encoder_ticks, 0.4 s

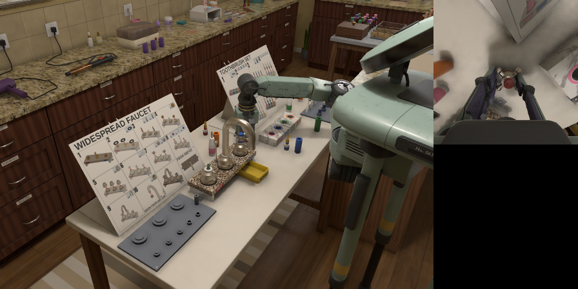R joints 56 101 -77 113 -74 97 -91, 662 14 883, -1 0 -100, -50 -86 1, 37. Torso joints 579. Base. Camera -210 918 1664, 64 -55 -54, -65 -76 0
2688,3200,1169,3333,1201,3156,1014,37,579,0,0,2048

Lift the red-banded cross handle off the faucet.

2687,3200,1168,3331,1201,3156,1019,68,579,0,0,2048
